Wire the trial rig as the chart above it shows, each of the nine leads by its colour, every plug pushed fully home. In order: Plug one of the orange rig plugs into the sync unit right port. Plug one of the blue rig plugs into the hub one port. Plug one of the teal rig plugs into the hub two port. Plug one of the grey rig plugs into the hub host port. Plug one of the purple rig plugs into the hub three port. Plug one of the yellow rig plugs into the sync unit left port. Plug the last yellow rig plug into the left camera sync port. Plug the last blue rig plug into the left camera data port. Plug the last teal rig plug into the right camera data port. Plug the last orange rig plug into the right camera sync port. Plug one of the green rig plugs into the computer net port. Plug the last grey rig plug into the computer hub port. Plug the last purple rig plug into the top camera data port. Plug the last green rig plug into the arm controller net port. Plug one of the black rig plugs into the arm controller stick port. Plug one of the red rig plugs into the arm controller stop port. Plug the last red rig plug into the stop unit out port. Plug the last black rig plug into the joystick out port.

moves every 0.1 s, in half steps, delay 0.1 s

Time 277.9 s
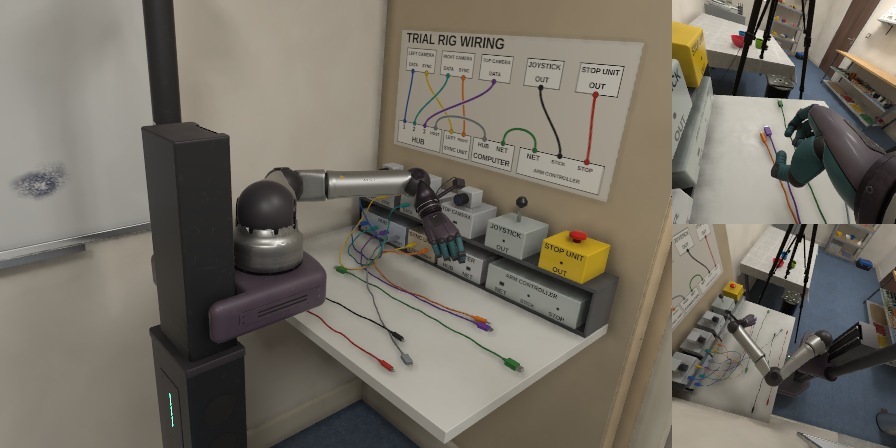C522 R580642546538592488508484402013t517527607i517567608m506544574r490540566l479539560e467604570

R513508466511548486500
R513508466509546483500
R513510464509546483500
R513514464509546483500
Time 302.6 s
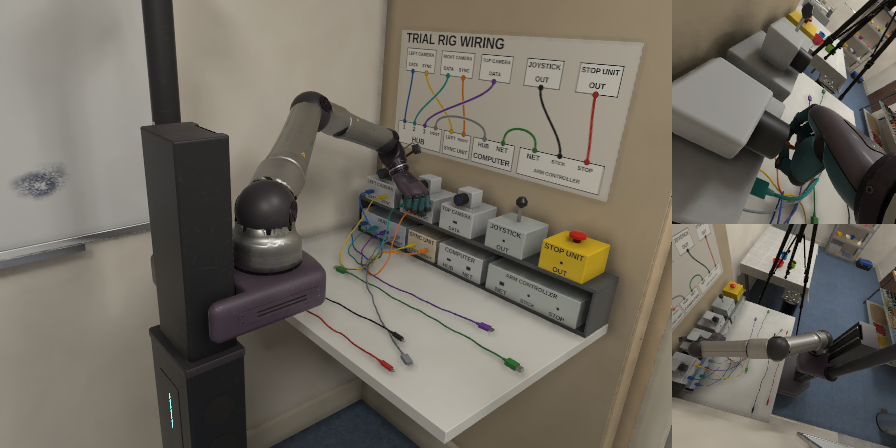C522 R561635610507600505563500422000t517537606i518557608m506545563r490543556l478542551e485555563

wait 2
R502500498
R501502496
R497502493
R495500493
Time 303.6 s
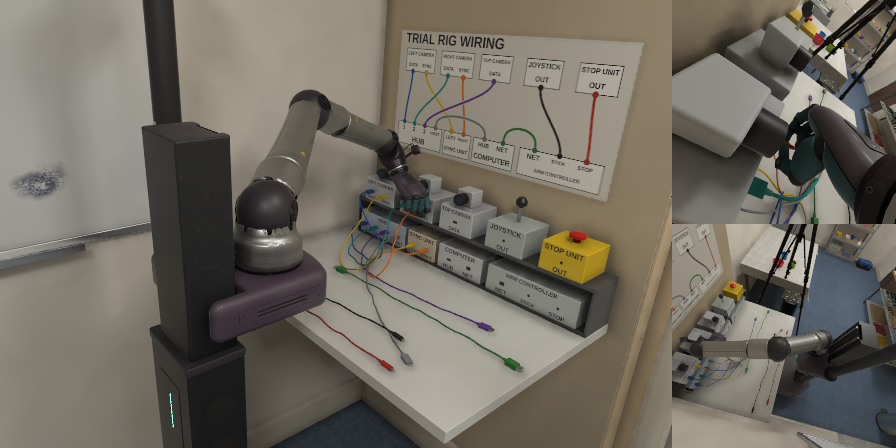C522 R561636609507600505563500422000t517537606i518557608m506545563r490543556l478542551e484554563

Rt502509495m500500499r500500499
Rm500499501r500499500l500500501
hold
hold
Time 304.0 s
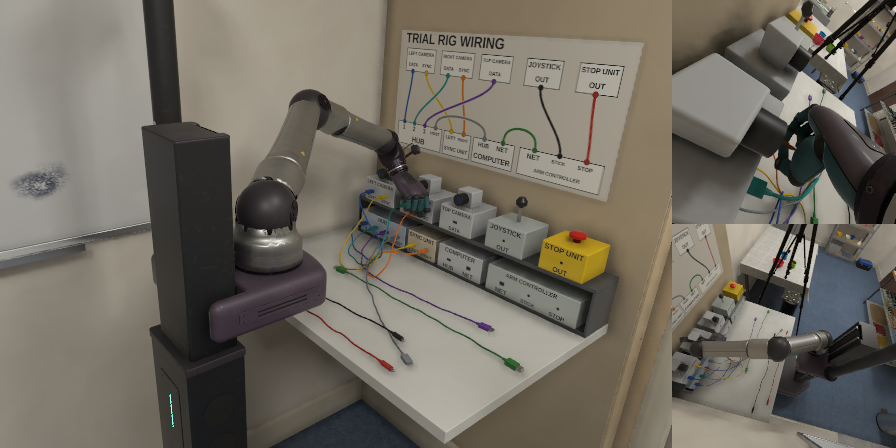C522 R561636609507600505563500422000t518536606i518557608m506545561r490544555l478543550e484553563

R495498493
R490498490
R488498487
R490498490
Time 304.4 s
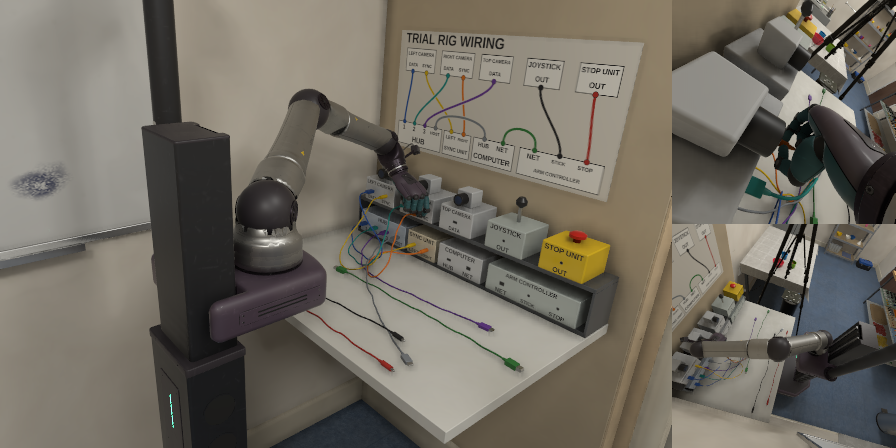C522 R560636609507600505563500422000t518536606i519557608m506545562r490543555l477542550e483553562

hold
hold
hold
hold
hold
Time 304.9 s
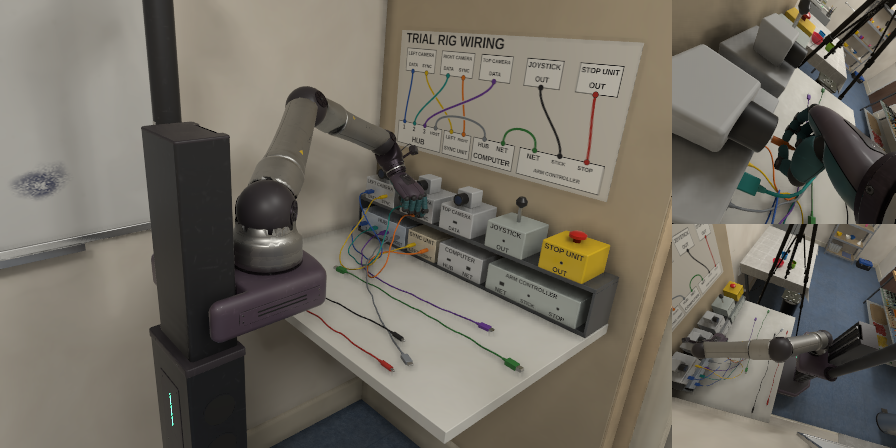C522 R559636608507600505563500422000t518536606i519557608m506545562r490543555l477542550e482552562

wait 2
R500490502503508496500
R501482506505512493500t502511494i502491495r500500501
R502482509505512493500
R505488507
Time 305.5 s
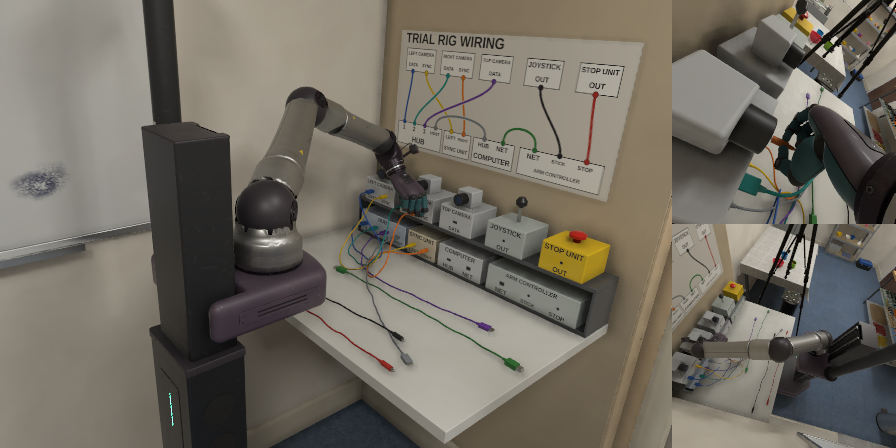C522 R559635608509599506561500420000t518536606i519557608m506545562r490543555l477542551e482552562

R506496503
R507498504
R508502502
R508502502
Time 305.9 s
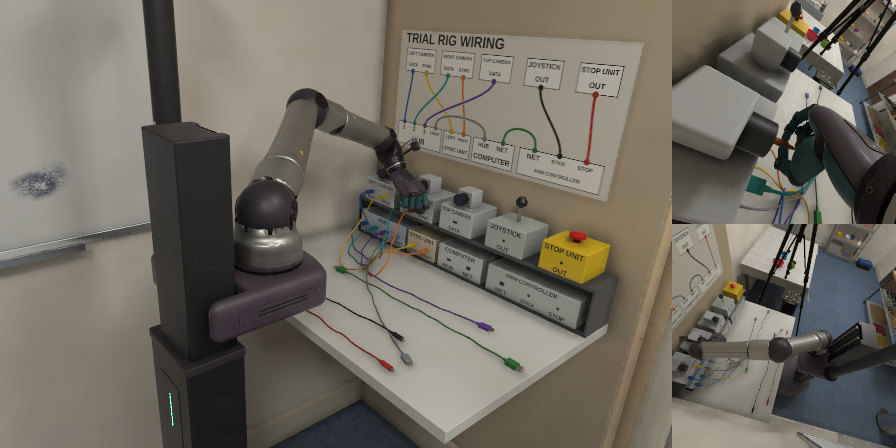C522 R560633610511599507558500419000t518536606i520557608m506545562r490543556l477542551e482553563

hold
hold
hold
hold
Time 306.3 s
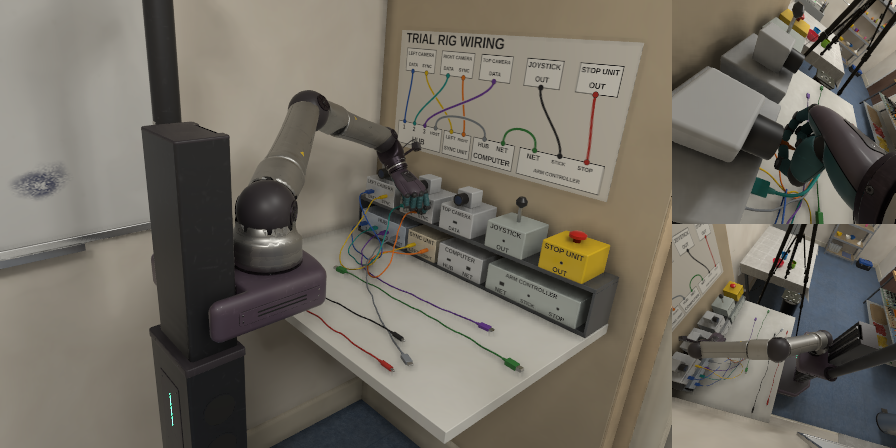C522 R561634610511599507558500419000t518536606i520557608m506545562r490543556l477542551e483554563

hold
Rt502513492i501488493
Rt503516490i502486491
Rt503518489i501484489
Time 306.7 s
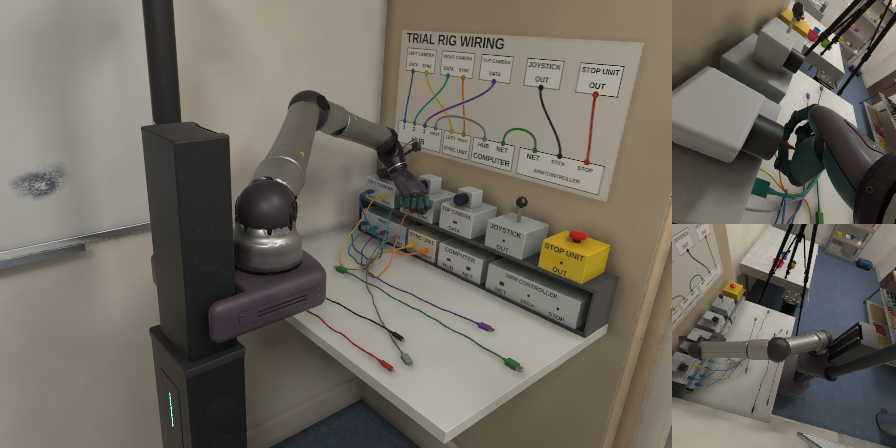C522 R561634610511599507558499419000t518536606i522557608m506545562r490543556l477542551e483554563

Rt503520487i500481486
Rt504516490i502485490r500500499
Rt503512493i501488493
Ri502489493
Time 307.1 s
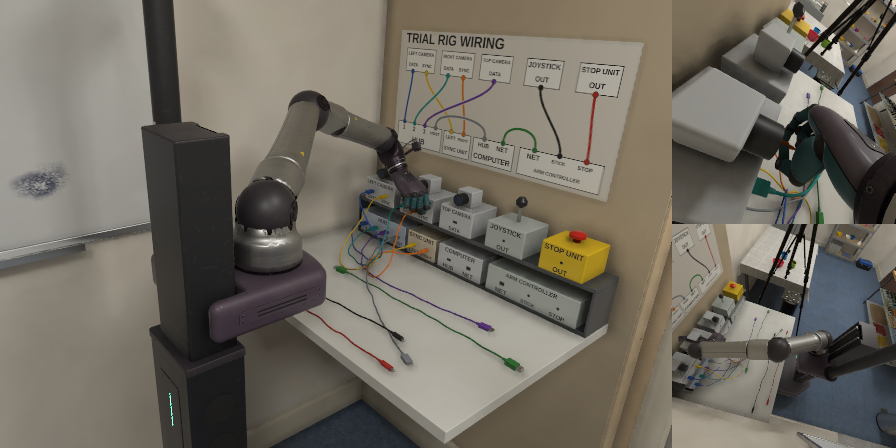C522 R561634610511599507558500419000t517537606i519557608m506545562r490543556l477542551e483554563

Rt503514492i501486491
Rt502516490i495484487
Rt504517490i498482487
Rt505516490i503485490
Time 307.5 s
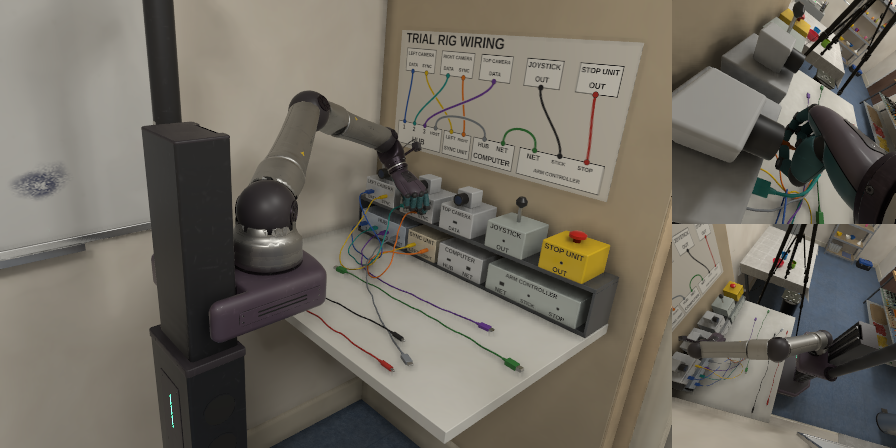C522 R561634611511599507558500419000t517537606i519557608m506545562r490543555l477542551e484554563

Rt504514492i502487492
Rt504512493i502489493
Rt504515491i502487491
Rt504513493i502488493
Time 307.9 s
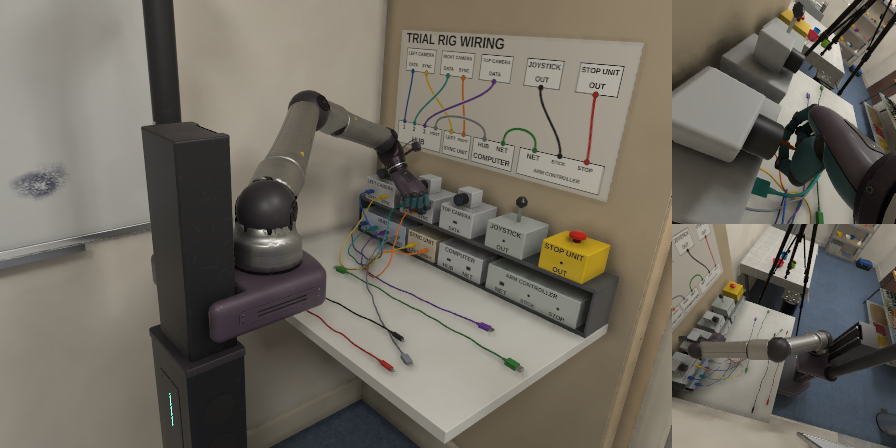C522 R561634610511599507558500419000t517537606i519557608m506545562r490543555l477542551e483554563

Rt504511494i502490494
Ri501490494
Rt504514492i502488492
Rt503515491i500486490
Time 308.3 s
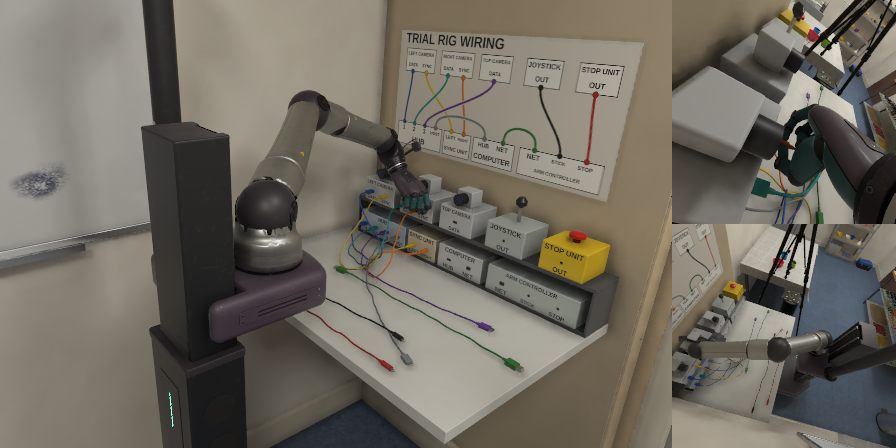C522 R561634610511599507558500419000t518536606i521557608m506545562r490543555l477542551e483554563

Rt503514492i499486491
R500498500506500503500t503516490i498483488
R504502499514500511500t504512493i500488492
R509502498521500516500i501489493
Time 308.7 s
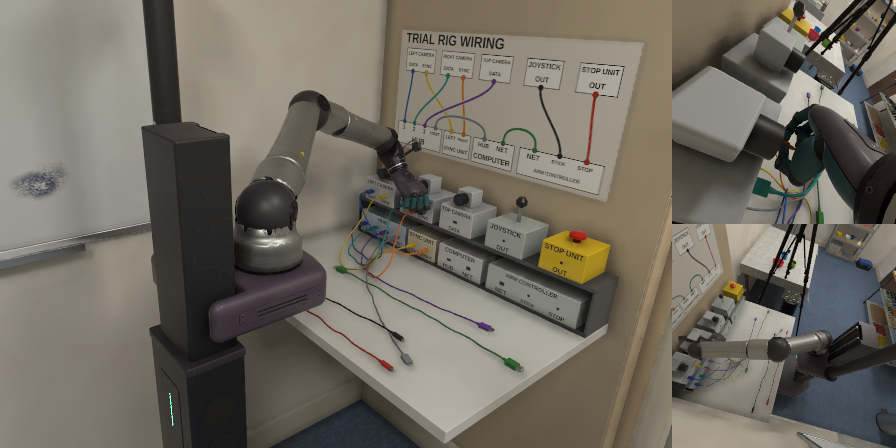C522 R561634611510599508558501419000t517536606i519557608m506545562r490543555l477542551e484554563

R511500498527502520500t504515491i503488492
R510500500526500521500t504517490i503486491
R510498502528500522500t505519488i504484489
R512500500528500522500t505521486i504482487
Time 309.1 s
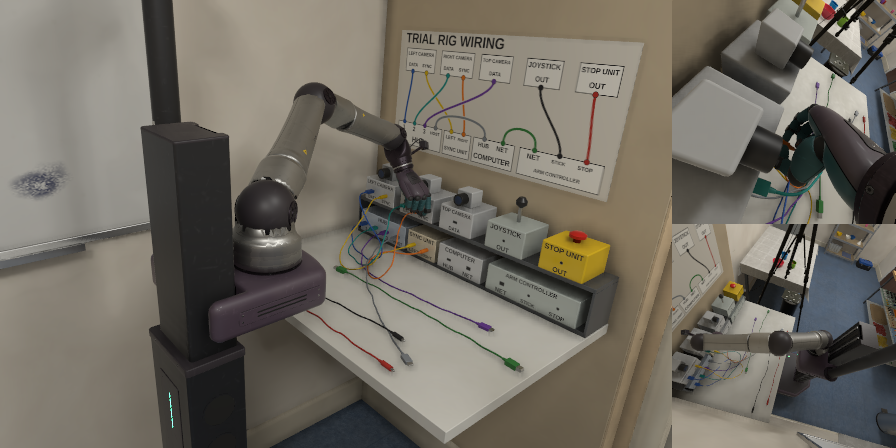C522 R561634611500598521557518420000t517536606i518557608m506545562r490543555l477542551e487549560

R512500500528502522500t505523484i505480485
R510498500523502517500
hold
R508498502507500505500
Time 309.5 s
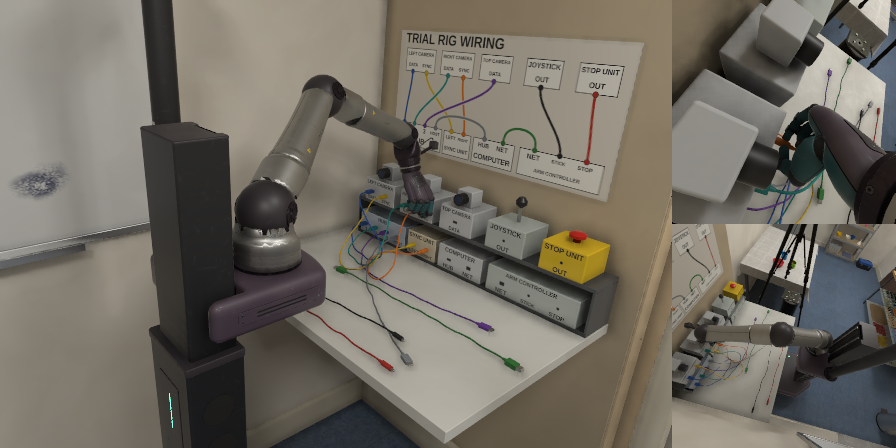C522 R562634612490593535554535423000t517537605i518557608m506545562r490543555l477542551e492544555

R506498499
hold
R506498499
hold
hold
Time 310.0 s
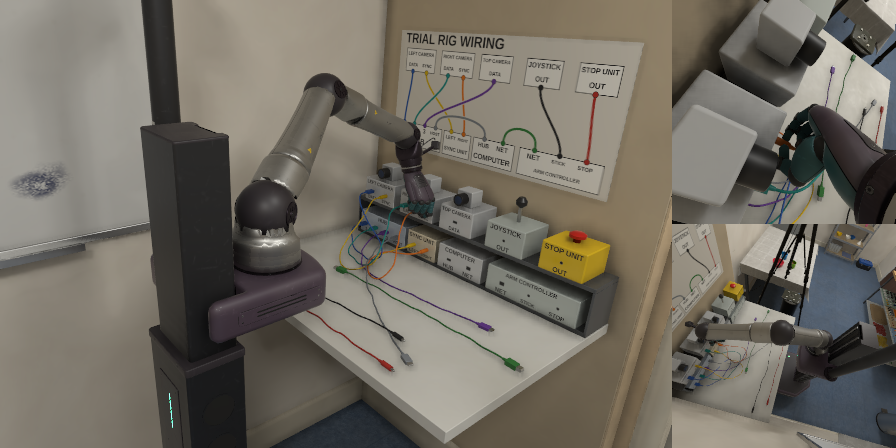C522 R562634612489592537554537424000t517537605i518557608m506545562r490543555l477542551e493543554

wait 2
R506498499489500492500
R508498502479500484500
R507498504470500476500
R507498504469500473500
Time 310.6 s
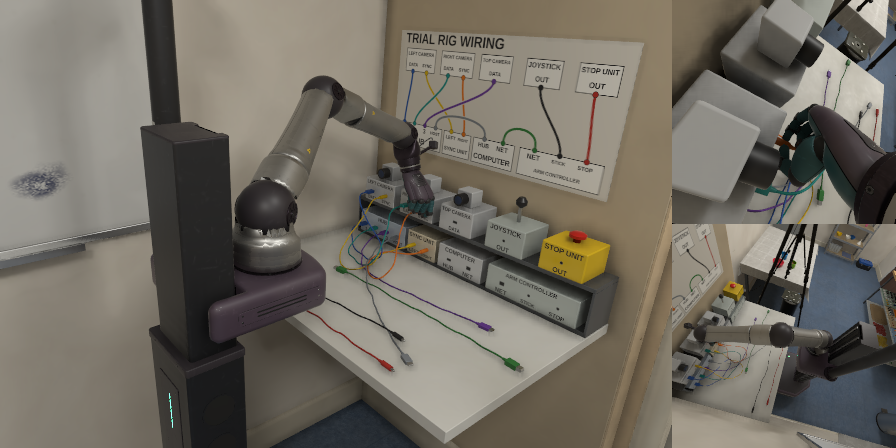C522 R562634612493595531555529422000t516537605i518557608m506545562r490543555l477542551e492545556

R506498503467500473500
R506498503467500471500
R506498503465500471500
R504498503465500471500
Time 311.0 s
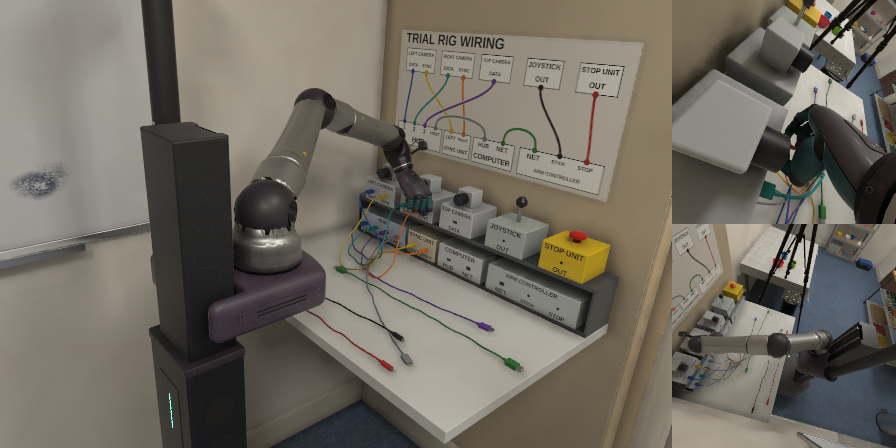C522 R563634612507599513558507419000t516537605i518557608m506545562r490543555l477542551e487553561

R504498503465500471500
R504498503469502473500
R504498501478500479500
hold
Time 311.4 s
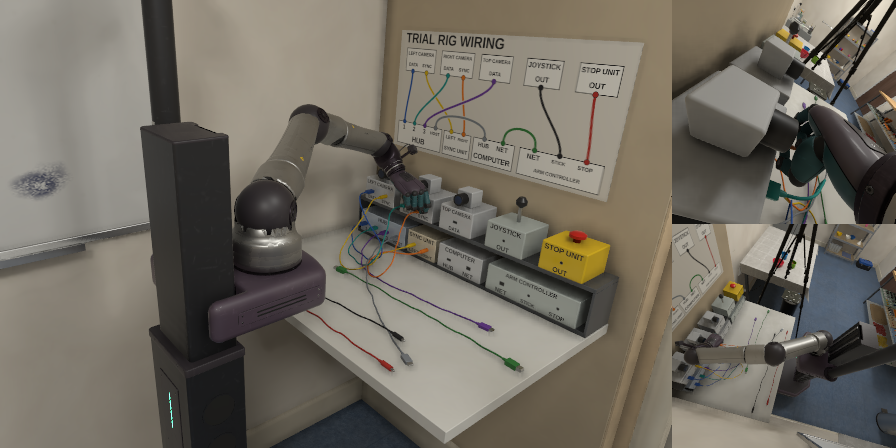C522 R563634612521598495557483420000t516537605i518557608m506545562r490543555l477542551e484563566

hold
hold
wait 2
Rt507522485
hold
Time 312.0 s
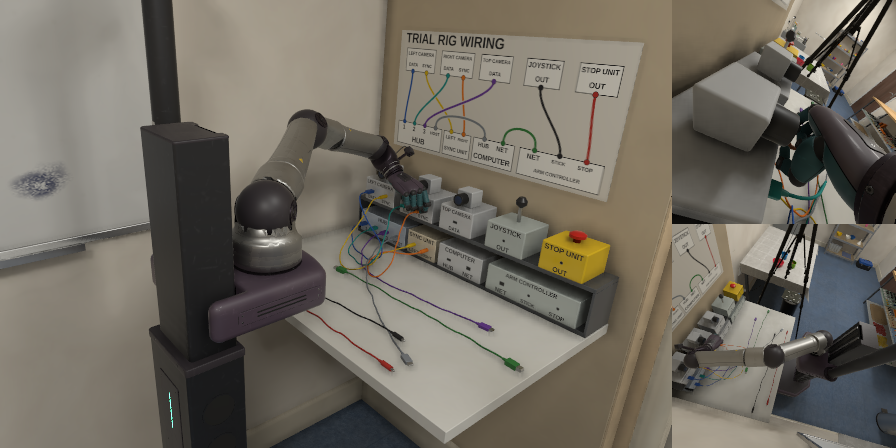C522 R563634612525596492557478421000t516537605i518557608m506545562r490543555l477542551e483566567

hold
R508496500509502508500
R508496500519502516500
R509496498530502524500
R511496498533500527500
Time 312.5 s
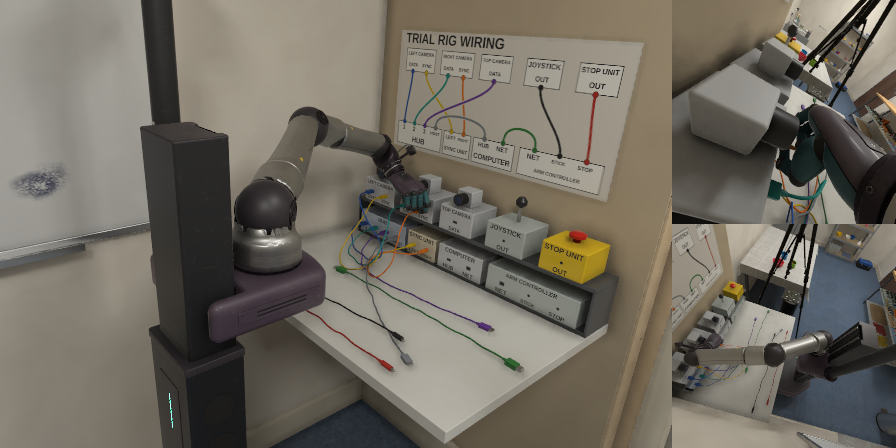C522 R563635612521598497557485419000t516537605i518557608m506545562r490543555l477542551e483564567

R509496498535500529500
R509496498533500529500
R507498495533500529500
R507498495533500527500
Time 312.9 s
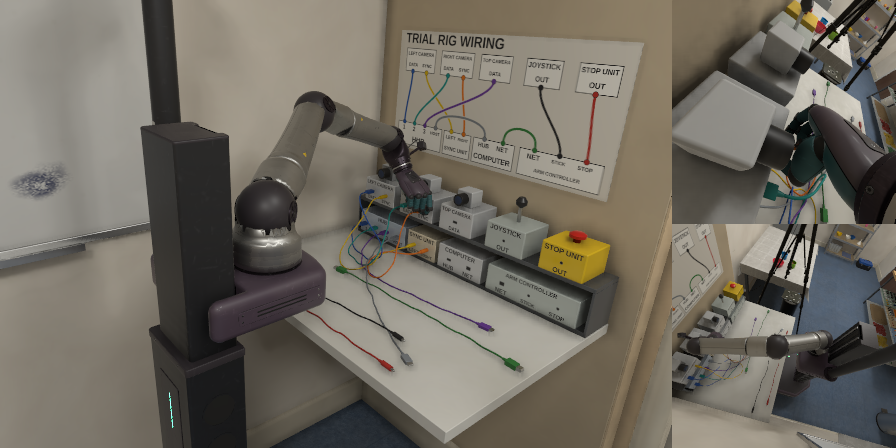C522 R563635612506599515558509419000t516537605i518557608m506545562r490543555l477542551e487554562

R507498495535500527500
R505498495533500527500
R505498495524500521500
R505496497
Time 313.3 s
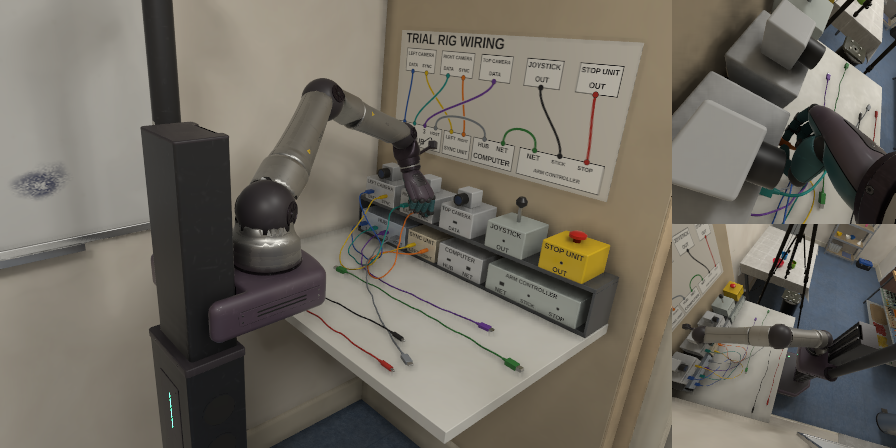C522 R563634613492594533555532423000t516537605i518557608m506545562r490543555l477542551e492546557

hold
hold
R505498497502502500500
hold
hold
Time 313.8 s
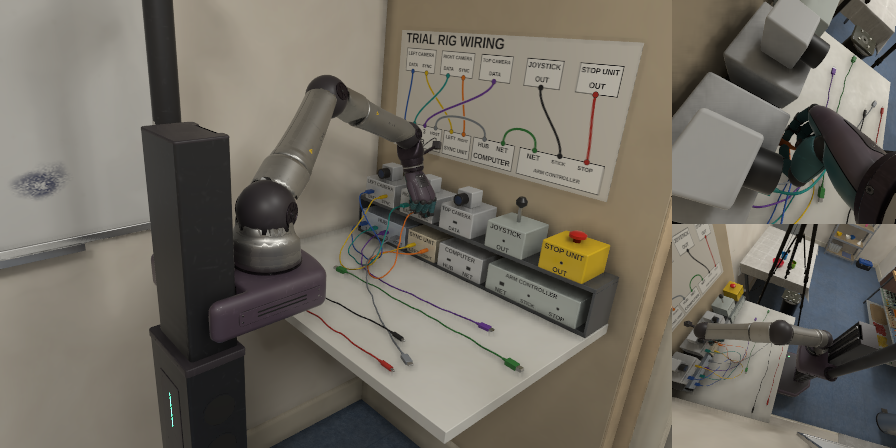C522 R563634613488593536554536424000t517537605i518557608m506545562r490543555l477542551e494544555

R504498499489500492500
R506498503479500484500
R507498505468500475500
R509498506465500471500
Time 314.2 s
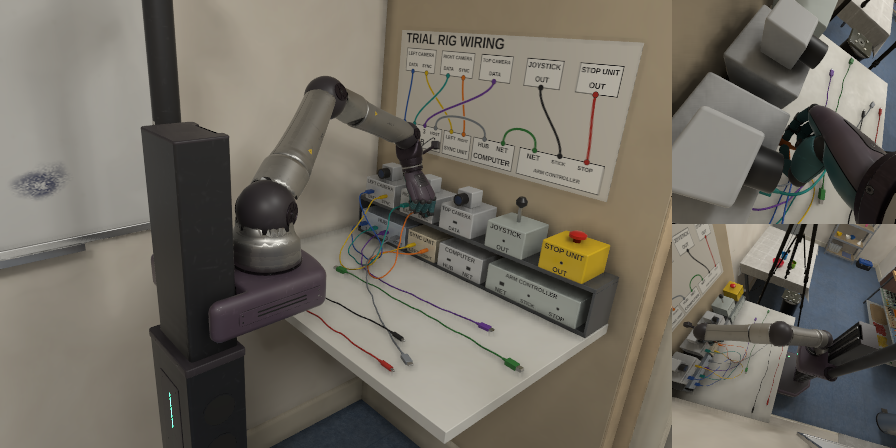C522 R563634613491594533555532423000t516537605i518557608m506545562r490543555l477542551e493546556

R509498506465500471500
R507496505467500471500
R507496505476500479500
hold
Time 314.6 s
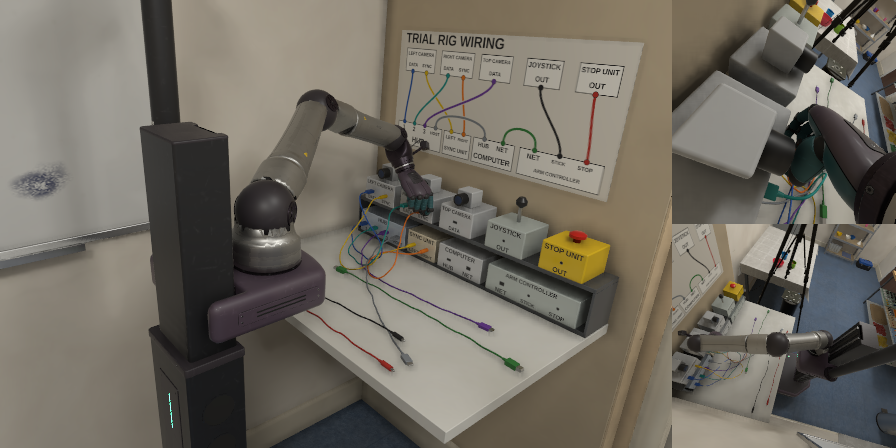C522 R564635613506599514558508419000t516537605i518557608m506545562r490543555l477542551e488555562

hold
hold
hold
R504496499t508522485
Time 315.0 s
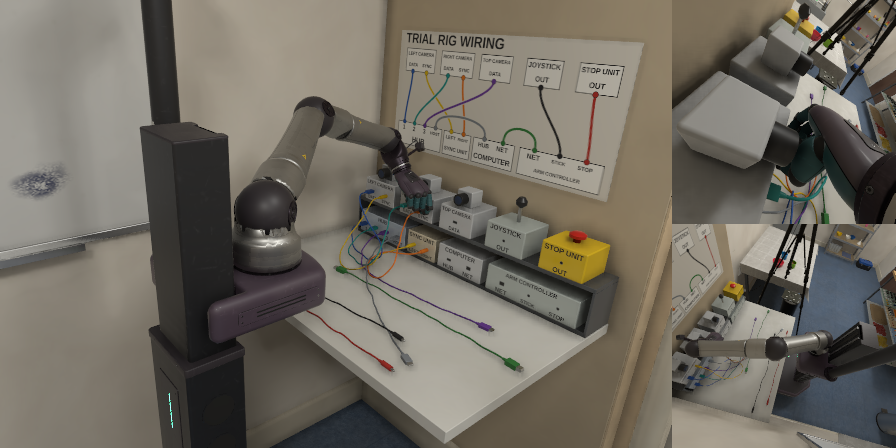C522 R564635613511599508558500419000t516537605i518557608m506545562r490543555l477542551e487558564

R501496496t507517490i504484489
R497496495t502506497i501494497
R493496493t500499500i500501500
Rt500497500i500503500
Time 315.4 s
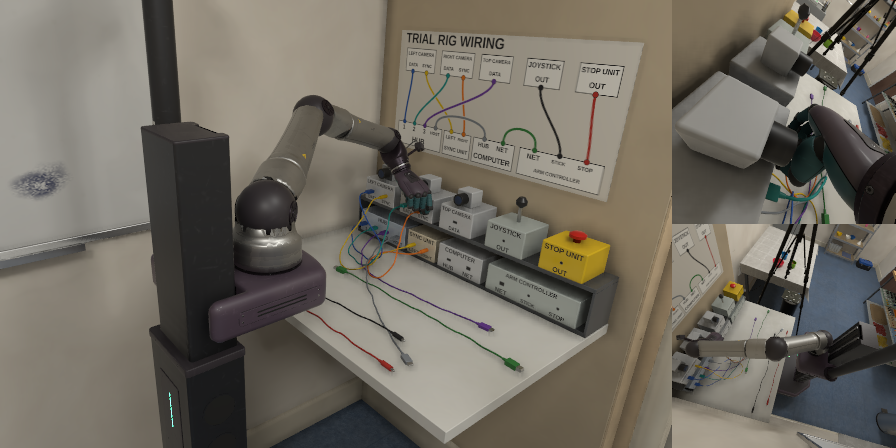C522 R564635612511599508558500419000t516537606i518557608m506545562r490543555l477542551e486557564

Rt500495501i500505500
R495498495t500494500i499506499m500499505r500498504l500499501
R495496495t501496501m500499508r500499504l501498505
R492488490t501499500i499502500m500499509r500498507l501497506
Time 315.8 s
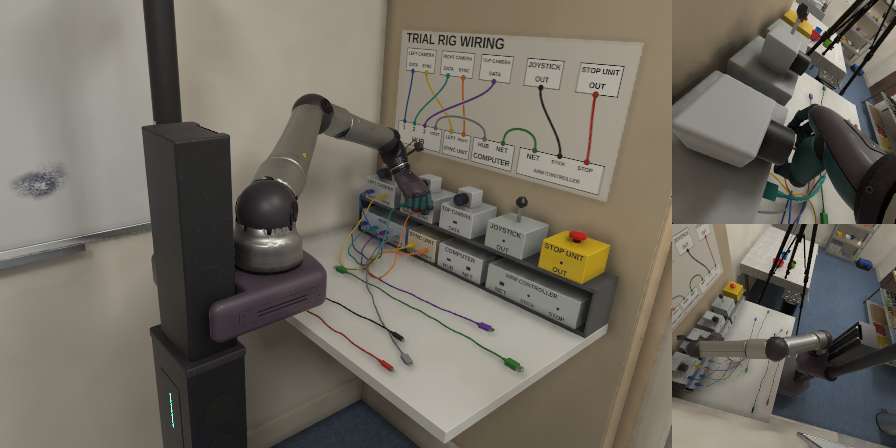C522 R563634612511599508558500419007t516531606i518563608m506544565r490542557l477542551e485556563

R485478485m500500506r500499504l501499503
R472464474i500499500m500500504r500500502l501498503
R460454466r500500502l501499503
R439454449500498498500m500500502
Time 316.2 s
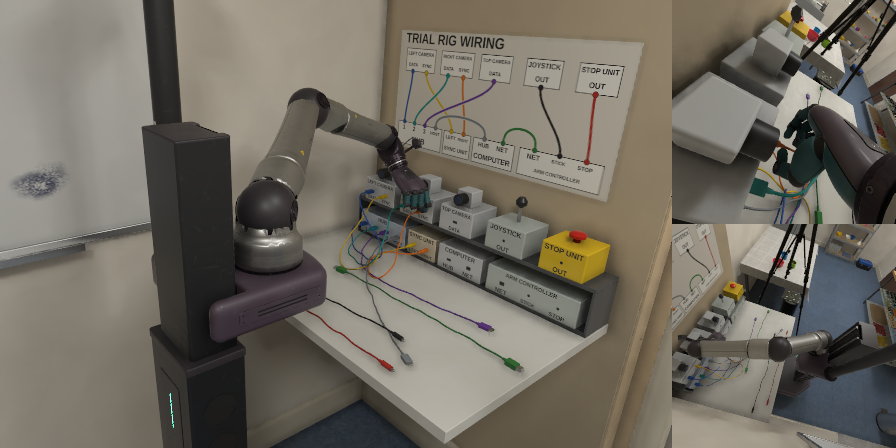C522 R560631610511599508558500419008t517531606i518564608m506543573r490541562l479539557e483553562

R423460434502492498500r500500502e428408453
R419480433504480499500r500500502l500501501e426406443
R428498443508466500500t500494501i499505500
R443514458510456500500
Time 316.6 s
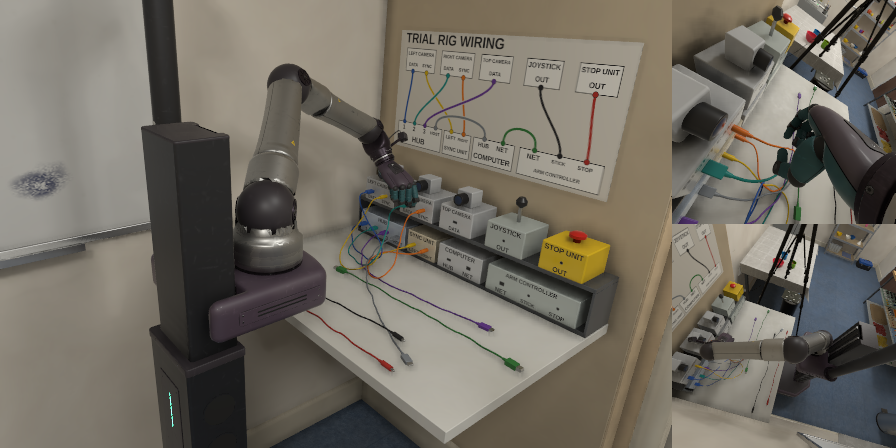C522 R549626601511599511563501422008t517531606i518564608m506543574r490541565l479539559e472539556

R453522468512452500500t500495500r500499501
R460522474513450498500
R464522477515450499500
R466522477515450499500
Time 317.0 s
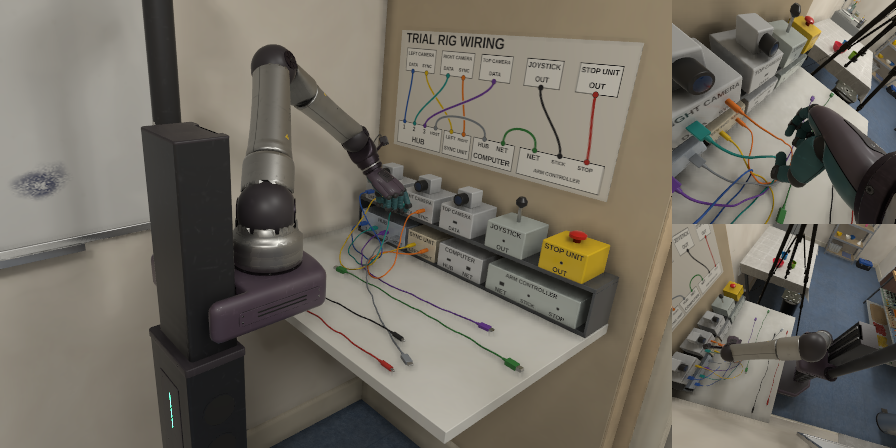C522 R541629597508598520581505442016t517525606i517569608m506543574r490540566l479539559e465529547

R465522479515450499500
R465522479513450498500
R465522479513450498500
R468522477515450499500
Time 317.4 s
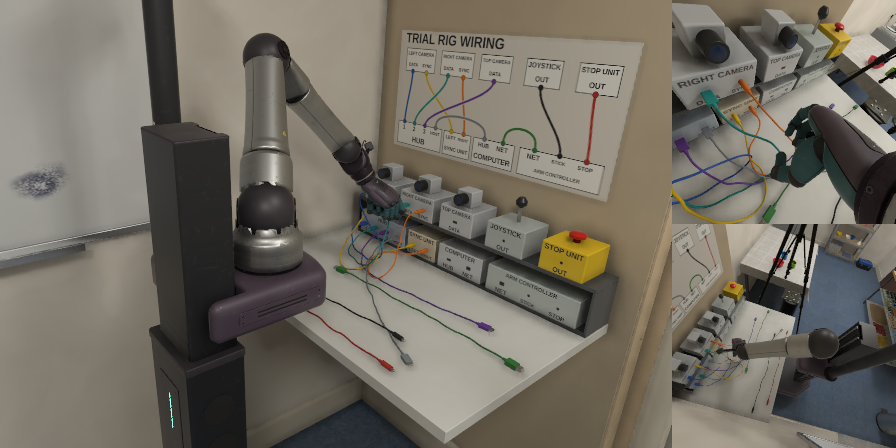C522 R536633594502596528594508467016t517525606i517569608m506543574r490540566l479539559e461523541

R467524479515450499500
R465524479515450499500
R465524479513450498500
R467522479515450499500
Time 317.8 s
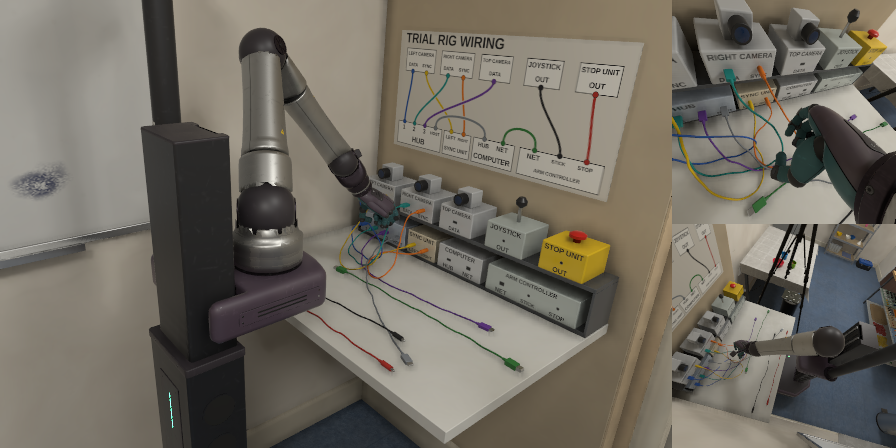C522 R530637592494594535599509494016t517525606i517569608m506543574r490540566l479539559e460520538

R467522479514450501500
R467522479514450501500
R467522479515450499500e508516522
R467522479515450499500e509522528
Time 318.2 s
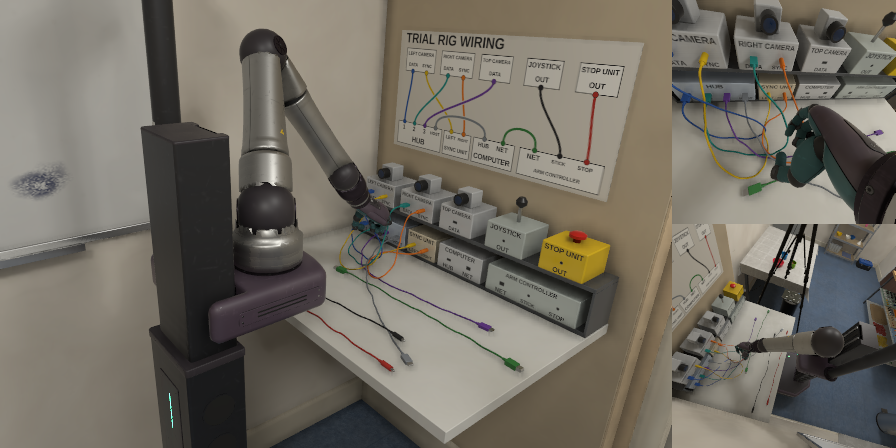C522 R525640589484591538597508522016t517525606i517569608m506543574r490540566l479539559e460521538

R467524479515450499500e513528535
R467526481513450498500
R469534482514450501500
R469552482512452500500
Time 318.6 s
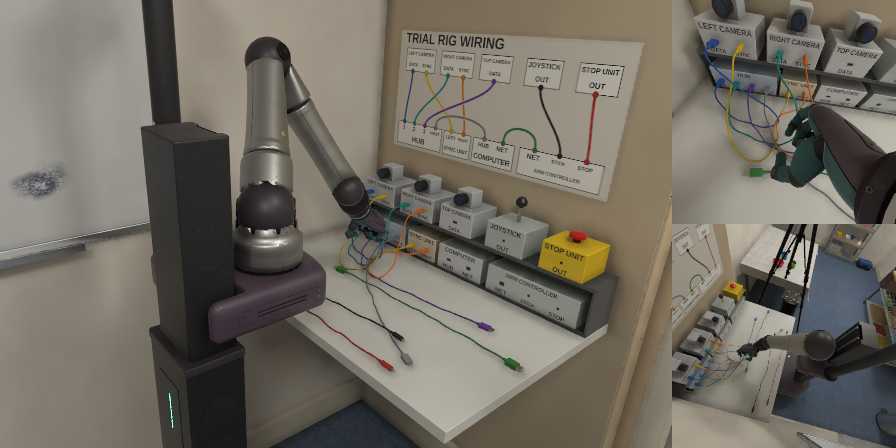C522 R519644586474589539588504548016t517525606i517569608m506543574r490540566l479539559e462525543

R471572482512456500500e544586578
R478582486510468500500e538598579
R485582491508480500500
R495570495504490501500
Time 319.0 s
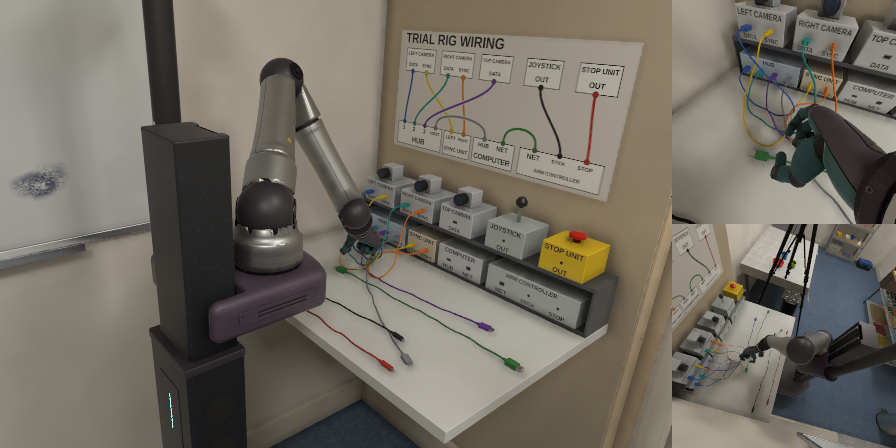C522 R515655584466586537575501567016t517525606i517569608m506543574r490540566l479539559e468536554

R497556495
R499536496
hold
hold
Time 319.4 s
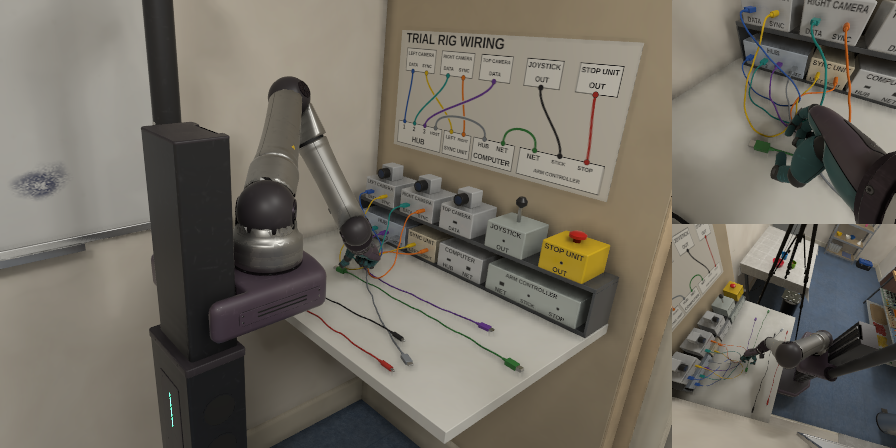C522 R514664584464586537572500569016t517525606i517569608m506543574r490540566l479539559e472546560

hold
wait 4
R490506508500496500500t500502499i500498499
R482516519500492500500t500505499i501495498m500500498r500501498l500500499
R472526527502490500500t500502499i500498499m500501500r500501500l501500500e483526515
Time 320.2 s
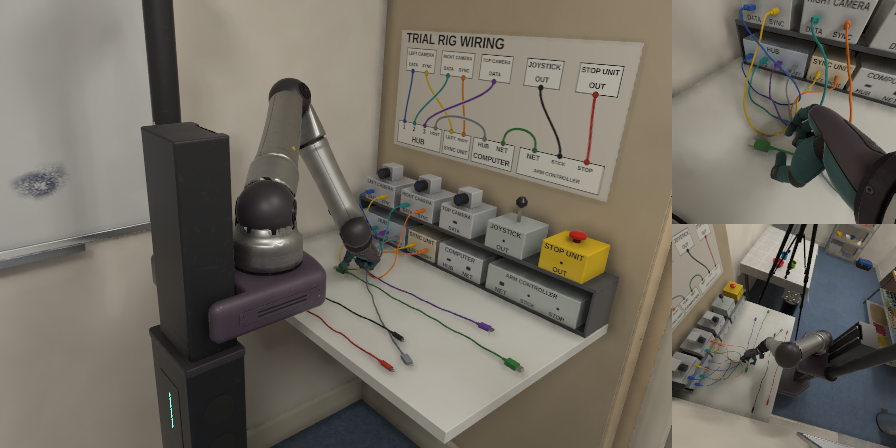C522 R514665584464586537572500569015t517525606i517568608m506543574r490540566l479539559e472547561

R470532531502490500500t501505499i501495499m500500498r500501498l500500498
R475532524502492500500t500499501i500500501m500500501r500500501l500500501
R483532515500494500500i500501501m500500501
R493526507
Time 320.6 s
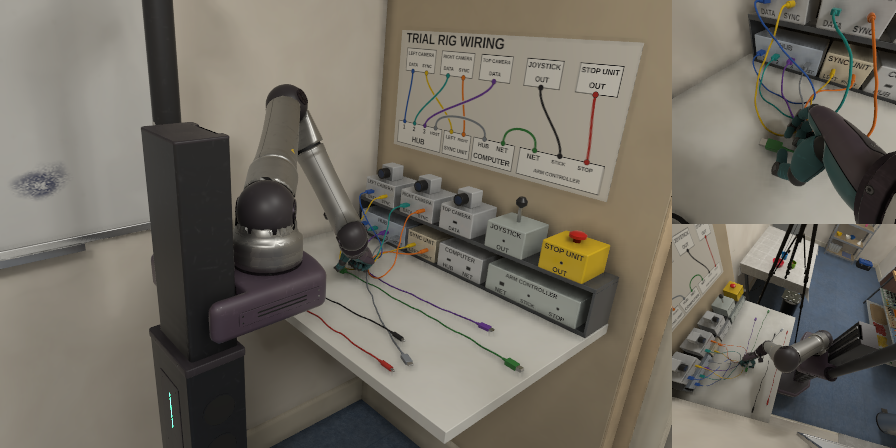C522 R510669589462586535568500573009t518530605i518564607m506544572r490541565l479539558e470552563

R498522502m500500501
R500516500
R500512500
R498508498
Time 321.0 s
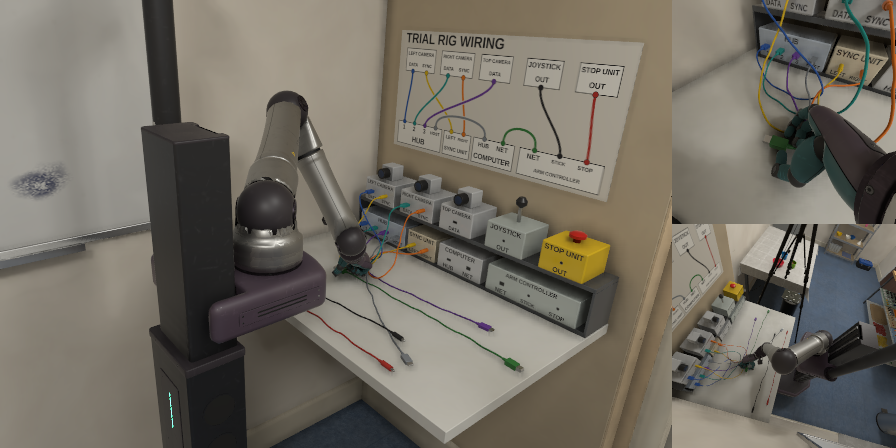C522 R509673590462586535567500574012t517528606i518566607m506544574r490541566l478539560e471555565

hold
hold
hold
Rt500505500i500496500
hold
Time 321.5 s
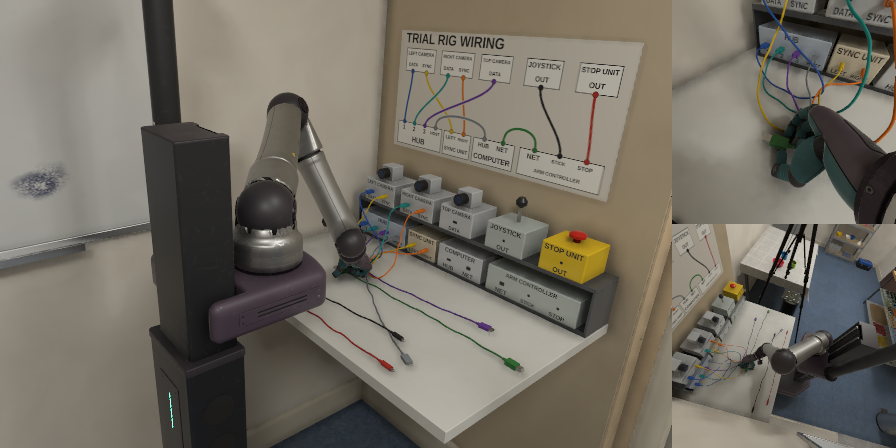C522 R509674590462586535567500574012t517528606i518566607m506544574r490541566l478539560e471556565

Ri500496500
Ri501495500
hold
Rt500498500i500498500
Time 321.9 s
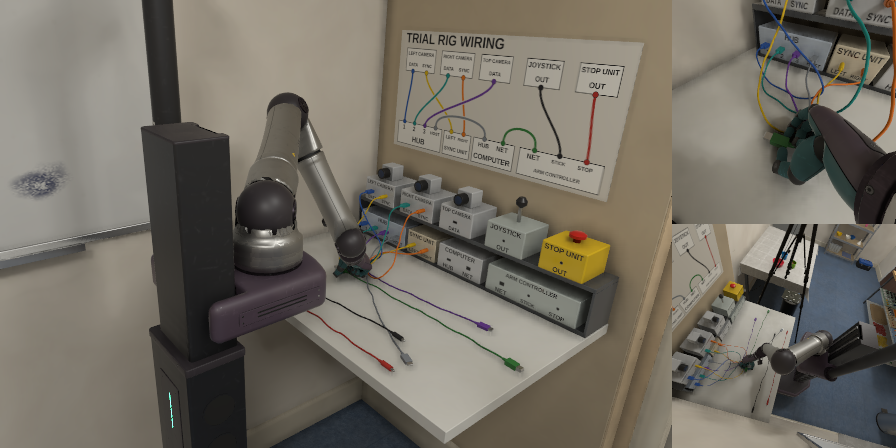C522 R509674590462586535567500574006t518532606i518563607m506543574r490541566l478539560e471556565

Rt500500499i500498499
Rt500503498i500496498m500500497r500500498l501500498
Rt500506498i501494498r500500497
Ri501494498m500500497l501500497
